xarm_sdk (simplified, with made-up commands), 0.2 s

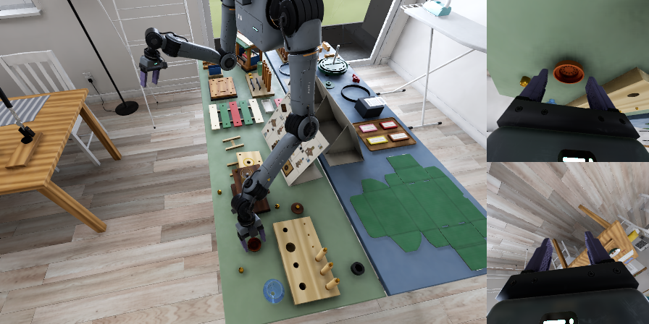R 507 -268 371, 42 -2 -91, 74 58 33, 64. L 346 560 33, -3 42 -91, -100 -6 0, 74. Base. Camera 495 844 974, -24 -58 -78, -90 43 -3
right.set_servo_cartesian([507.5, -267.7, 370.9, 159.9, 14.9, 122.7])
right.set_gripper_position(575)
left.set_servo_cartesian([345.9, 560.2, 32.5, 179.8, 24.9, -86.5])
left.set_gripper_position(669)
base.move(0.0, 0.0, 0.0)

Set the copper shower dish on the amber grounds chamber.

right.set_servo_cartesian([507.3, -267.8, 370.8, 159.9, 14.8, 122.7])
left.set_servo_cartesian([345.9, 560.2, 22.5, 179.9, 24.9, -86.5])
base.move(0.2, 0.1, 0.0)
